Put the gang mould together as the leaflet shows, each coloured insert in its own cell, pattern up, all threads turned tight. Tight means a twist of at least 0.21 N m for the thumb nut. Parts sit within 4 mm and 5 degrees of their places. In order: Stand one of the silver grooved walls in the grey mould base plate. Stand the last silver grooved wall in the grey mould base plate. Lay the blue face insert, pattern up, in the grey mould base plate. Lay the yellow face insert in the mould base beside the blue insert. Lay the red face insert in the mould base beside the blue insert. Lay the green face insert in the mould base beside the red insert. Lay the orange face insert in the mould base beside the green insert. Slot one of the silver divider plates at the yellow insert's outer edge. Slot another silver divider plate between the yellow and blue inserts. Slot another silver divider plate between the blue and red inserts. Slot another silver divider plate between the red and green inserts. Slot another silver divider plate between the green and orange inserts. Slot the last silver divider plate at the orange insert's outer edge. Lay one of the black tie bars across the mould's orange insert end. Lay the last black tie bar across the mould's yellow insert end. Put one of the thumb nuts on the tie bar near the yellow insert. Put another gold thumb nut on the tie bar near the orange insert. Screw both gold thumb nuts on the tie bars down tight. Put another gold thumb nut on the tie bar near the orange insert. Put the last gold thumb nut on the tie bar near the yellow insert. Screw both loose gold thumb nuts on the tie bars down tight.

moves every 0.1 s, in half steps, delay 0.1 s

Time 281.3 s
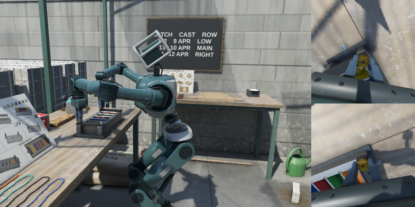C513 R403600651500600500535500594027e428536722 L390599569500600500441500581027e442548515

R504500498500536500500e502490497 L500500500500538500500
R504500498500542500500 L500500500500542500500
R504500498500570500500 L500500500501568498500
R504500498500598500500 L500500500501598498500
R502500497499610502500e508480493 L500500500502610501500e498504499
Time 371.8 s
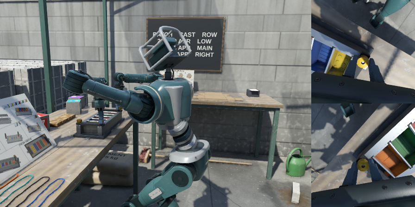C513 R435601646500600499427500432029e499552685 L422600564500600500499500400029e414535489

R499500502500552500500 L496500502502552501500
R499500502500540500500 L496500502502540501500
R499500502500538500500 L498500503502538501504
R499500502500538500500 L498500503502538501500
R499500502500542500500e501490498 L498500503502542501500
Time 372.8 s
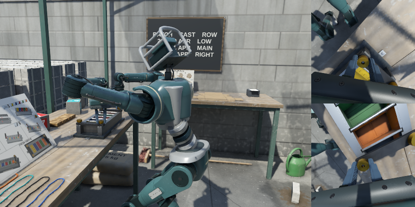C513 R435601646500600500414500550029e500550685 L422600563500600499404500473029e412540489

R500500500500614500500 L499500504503614500500
R500500500500614500500e502484497 L499500504503614500500e497512500
R500500500500612500500 L500500503503614500500
R500500500500614500500 L500500503503616500500
R500500500502612501500 L500500503502614501500e497508500
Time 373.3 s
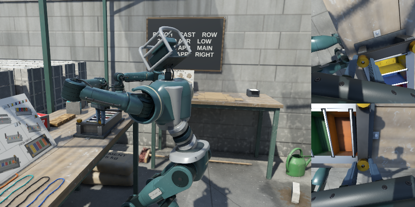C513 R435601646500600499513501599028e500546684 L421600564500600500438500579029e411544489

R500500500502612501500 L502500501502614501500
R500500500500614500500 L502500501500614500500
R500500500500614500500 L502500501500614500500
R500500500500612500500e501482496 L502500501500614500500e497508500
R500500500500612500500 L502500501501614498500
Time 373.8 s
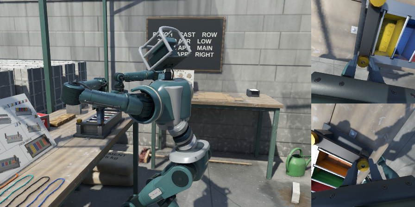C513 R435601646500600500593500536028e501543683 L421600564499600500540500592029e410547489

R500500500500614500500 L502500501501614498500
R500500500500612500500 L500500500500614500500e497512500
R500500500500604500500 L500500500502608501500
R500500500500566500500 L500500500502568501500
R500500500500524500500 L500500500500524500500
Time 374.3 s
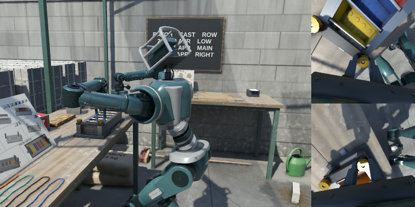C513 R435601646500600500585500447027e501540682 L421600564500600500598500521029e410550489

hold
hold
R500498500500476500510 L500500500500476500510e501494498
R500498500500450500500 L500500500500448500508
R500500500500422500500 L500500500500422500500
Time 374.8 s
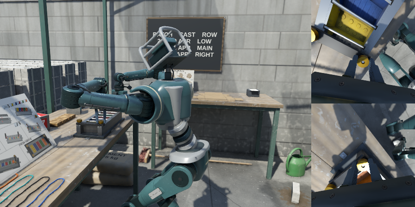C513 R435601646500600500583500444032e501540682 L422600564500600500599500517030e410550489

R499500502500398500500e499508502 L500500500498402499500e501488498
R499500502500390500500 L498500499498392499500
R500500500500388500500 L500500500500388500500
R500502500500386500500 L500500500500388500500e504486498
R500500500500388500500 L501500498500390500500
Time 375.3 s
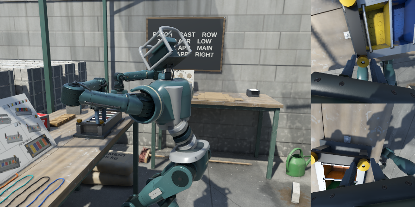C513 R435601646500600500595500531037e500543683 L421600564500600500547500588037e410548489

R500500500500388500500 L501500498500388500500
R500500500500386500500 L500500500500388500500e504486498
R500500500500388500500 L499500502500390500500
R500500500500388500500e502502501 L500500500500390500500
R500500500500388500500 L500500500498388499500
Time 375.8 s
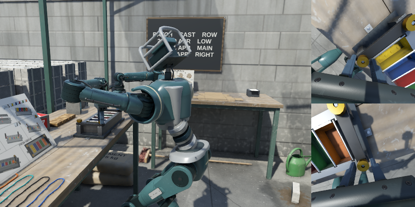C513 R435601646500600499519501598037e500547684 L421600564499600500447499585037e411544489

R500498500500388500500 L500500500500388500500e504486501
R500500500501386498500 L500500500500390500500
R500500500500386500500 L500500500500390500500
R500502500500388500500 L500500500500388500500e506484499
R500500500500388500500 L500500500500388500500
